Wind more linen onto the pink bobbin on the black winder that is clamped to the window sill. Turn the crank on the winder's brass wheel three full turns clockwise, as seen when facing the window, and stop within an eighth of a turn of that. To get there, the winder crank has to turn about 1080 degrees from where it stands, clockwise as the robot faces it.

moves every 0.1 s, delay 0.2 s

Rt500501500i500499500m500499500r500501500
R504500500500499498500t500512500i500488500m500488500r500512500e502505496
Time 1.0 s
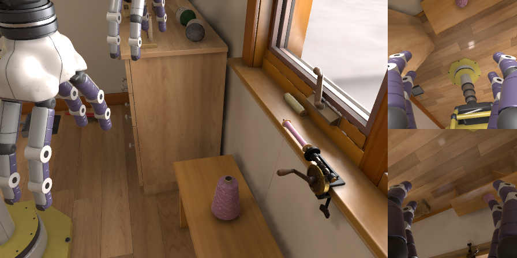C534 R437598373500600500521500598202t529383735i529616735m471616735r471384735e353505291 L460577481500600500479500402202t529617735i529383735m471383735r471617735e398513580

R510501500500499494500e504513490
R517502500500498491500t500510500i500489500m500489500r500511500e502513488
R523502500500497488500t500506499i500490499m500490499r500510499e497508490
R527501501500497485500t500505500i500489500m500489500r500511500e493505491
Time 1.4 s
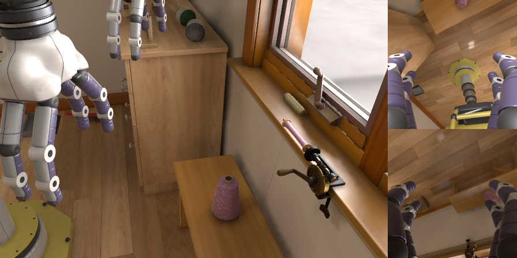C534 R441599373506600500519499598185t529395735i529605735m471605735r471395735e354507289 L460578481500600500479500402202t529617735i529383735m471383735r471617735e398513580

R528501500500497483500t500506500i500489500m500489500r500511500
R529502499501496482500t500507500i500489500m500489500r500511500
R530501499501496482500t500508500i500489500m500489500r500511500
R530502499501497482500t500508500i500489500m500489500r500511500
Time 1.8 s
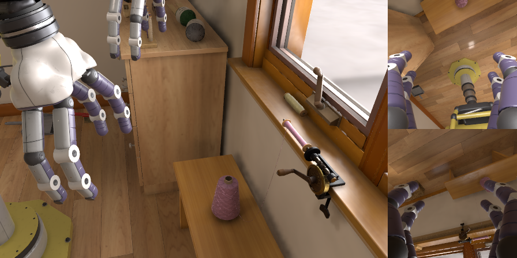C534 R454599373527596500514496599165t529402735i529592735m471592735r471408735e353510286 L460578481500600500479500402202t529617735i529383735m471383735r471617735e398513580

R530502499501497482500t500509500i500489500m500489500r500511500
R530503498501496482500t500509500i500488500m500488500r500512500
R530503498500496481500t500509500i500489500m500489500r500511500
R530503499500496482500t500509500i500488500m500488500r500512500e498514487
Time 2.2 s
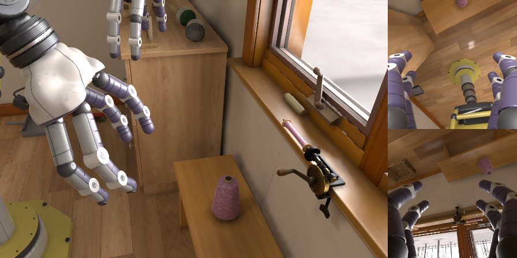C534 R468600373550587503507492599140t529413735i529579735m471579735r471421735e351513282 L460577481500600500479500402202t529617735i529383735m471383735r471617735e398513580

R529502499501496482500t500510500i500488500m500488500r500512500e501518486
R530503498501496482500t500510500i500488500m500488500r500512500e503519486
R530503499501496481500t500510500i500488500m500488500r500512500e505521487
R530504500501496482500t500510500i500488500m500488500r500512500e509525487
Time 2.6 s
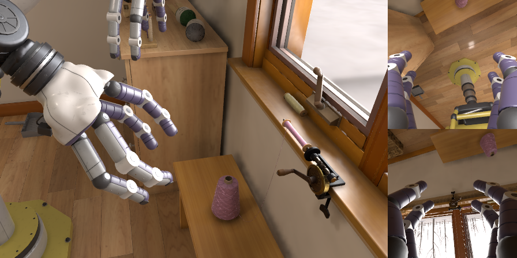C534 R483600373569572507499492600114t529425735i529564735m471564735r471436735e351518278 L460577481500600500479500402202t529617735i529383735m471383735r471617735e398513580

R530504500501496482500t500511500i500489500m500489500r500511500e512530486
R530505500501496482500t500512500i500495500m500495500r500505500e514534486
R530505500501496482500t500512500i500496500m500496500r500504500e517539486
R531506501501496482500t500512500e519543486
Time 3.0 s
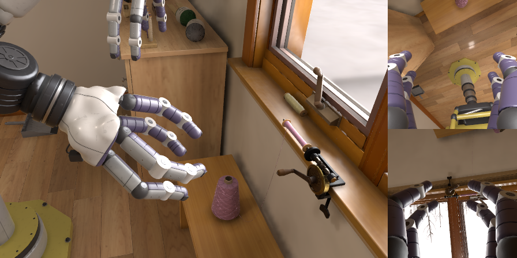C534 R497601373584552511492492599087t529438735i529551735m471551735r471449735e356527274 L460577481500600500479500402202t529617735i529383735m471383735r471617735e398513580

R530505501500496482500t500502500i500493499m500493499r500508499
R530506501500496481500t500508498i500484497m500484497r500516497e520540493
R532507501501496481500t500504499i500495499m500495499r500505499e521531499
R530508502501496483500t500503500i500505501m500505501r500495501e523526504
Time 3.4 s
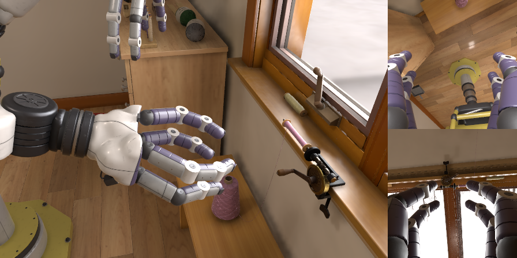C534 R511602374594530516485495599071t529449735i529546734m471546734r471455734e364541270 L460577481500600500479500402202t529617735i529383735m471383735r471617735e398512579

R526507503501496484500e522523505
R521506503501497487500e520517507
R516506503500497490500e516512507
R509504502500498494500
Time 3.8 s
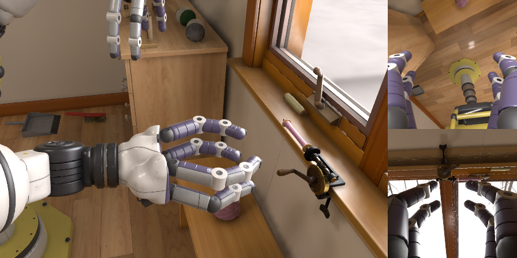C534 R524604376597507521479499598069t529453734i529547735m471547735r471454735e374551272 L460577481500600500479500402202t529617735i529383735m471383735r471617735e398513579

R503501501
hold
hold
R501501500t500501500i500498500m500498500r500502500
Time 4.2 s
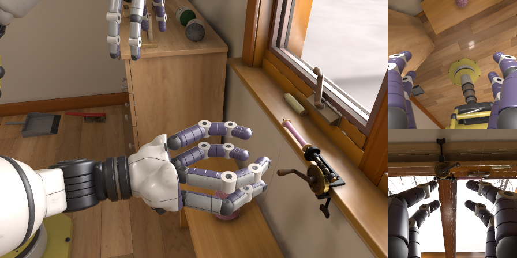C534 R528604377597500523477500597070t529452734i529548735m471548735r471453735e379555274 L460577481500600500479500402202t529617735i529383735m471383735r471617735e398513579

R505505503t500505500i500495500m500495500r500505500e508493509
R511510507t500510500i500489500m500489500e516489517
R517513511t500505500i500495500m500495500r500505500e522495520
R521517512t500508500i500490500m500490500r500510500e524501520
R522515512t500504500i500495500m500495500r500505500
